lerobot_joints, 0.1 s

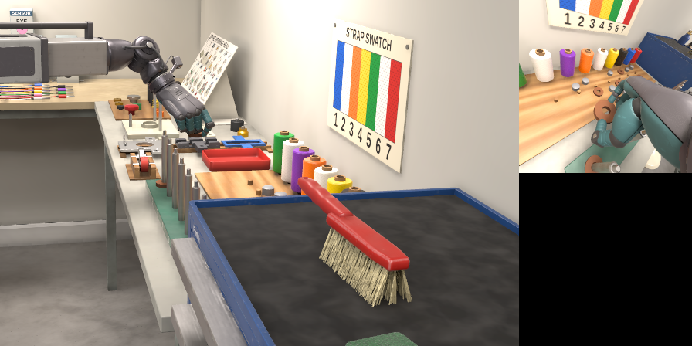R joints -20 89 119 -35 -67 90, 736 152 148, 25 16 -96, 55 -84 0, 15, tips 17 23 105, 17 74 105, 7 32 72, -8 29 65, -17 31 57. Torso joints 607. Base. Camera 404 -1589 589, 26 92 -28, 96 -26 4
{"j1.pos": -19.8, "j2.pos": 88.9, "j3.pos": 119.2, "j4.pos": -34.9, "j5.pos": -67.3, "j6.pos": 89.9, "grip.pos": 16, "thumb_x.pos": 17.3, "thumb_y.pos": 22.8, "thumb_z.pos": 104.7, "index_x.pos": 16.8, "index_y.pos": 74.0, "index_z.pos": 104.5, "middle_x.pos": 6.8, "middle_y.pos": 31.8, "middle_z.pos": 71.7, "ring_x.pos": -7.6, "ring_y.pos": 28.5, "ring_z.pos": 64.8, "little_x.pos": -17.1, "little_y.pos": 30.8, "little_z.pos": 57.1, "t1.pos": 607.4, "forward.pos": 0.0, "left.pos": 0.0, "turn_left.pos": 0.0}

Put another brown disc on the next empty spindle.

{"j1.pos": -20.1, "j2.pos": 90.8, "j3.pos": 90.7, "j4.pos": -37.0, "j5.pos": -74.2, "j6.pos": 95.7, "grip.pos": 0, "thumb_x.pos": 17.7, "thumb_y.pos": 29.1, "thumb_z.pos": 103.1, "index_x.pos": 17.8, "index_y.pos": 67.8, "index_z.pos": 102.7, "middle_x.pos": 6.8, "middle_y.pos": 32.3, "middle_z.pos": 71.0, "ring_x.pos": -8.2, "ring_y.pos": 28.6, "ring_z.pos": 63.2, "little_x.pos": -16.6, "little_y.pos": 30.8, "little_z.pos": 57.3, "t1.pos": 607.4, "forward.pos": 0.1, "left.pos": 0.0, "turn_left.pos": 0.0}
